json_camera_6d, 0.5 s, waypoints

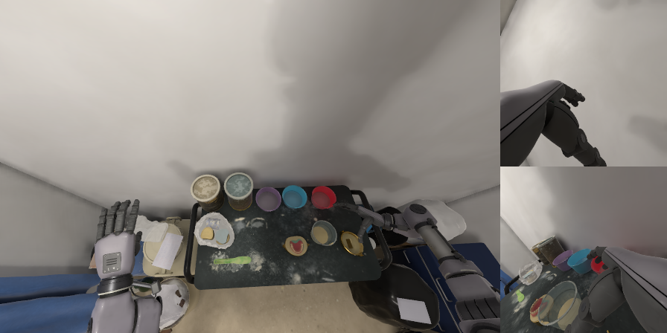R 406 242 715, -82 54 22, -38 -78 49, 96, tips 15 -35 109, 28 125 111, 5 129 109, -18 126 108, -43 118 90. L -329 154 478, -30 -44 85, -11 90 43, 96, tips 15 12 123, 26 -105 124, 5 -106 125, -16 -106 122, -40 -102 103. Base. Head -10 58. Camera 852, 0 -53 -85
{"right": {"position": [0.406, 0.242, 0.715], "rotation": [-0.432, -0.317, -0.845, -0.385, -0.782, 0.490], "gripper": 0.096, "thumb": [0.015, -0.035, 0.109], "index": [0.028, 0.125, 0.111], "middle": [0.005, 0.129, 0.109], "ring": [-0.018, 0.126, 0.108], "little": [-0.043, 0.118, 0.090]}, "left": {"position": [-0.329, 0.154, 0.478], "rotation": [0.947, -0.038, 0.319, -0.108, 0.898, 0.426], "gripper": 0.096, "thumb": [0.015, 0.012, 0.123], "index": [0.026, -0.105, 0.124], "middle": [0.005, -0.106, 0.125], "ring": [-0.016, -0.106, 0.122], "little": [-0.040, -0.102, 0.103]}, "base": [0.000, 0.000, 0.000], "head": [-0.173, 1.012]}

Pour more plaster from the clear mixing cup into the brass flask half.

{"right": {"position": [0.352, 0.287, 0.737], "rotation": [-0.432, -0.316, -0.845, -0.385, -0.783, 0.489], "gripper": 0.096, "thumb": [0.015, -0.029, 0.114], "index": [0.028, 0.120, 0.116], "middle": [0.005, 0.123, 0.114], "ring": [-0.018, 0.122, 0.113], "little": [-0.043, 0.114, 0.093]}, "left": {"position": [-0.329, 0.154, 0.478], "rotation": [0.947, -0.037, 0.320, -0.108, 0.898, 0.426], "gripper": 0.096, "thumb": [0.015, 0.012, 0.123], "index": [0.026, -0.105, 0.124], "middle": [0.005, -0.106, 0.125], "ring": [-0.016, -0.106, 0.122], "little": [-0.040, -0.102, 0.103]}, "base": [0.000, 0.000, 0.000], "head": [-0.171, 1.013]}
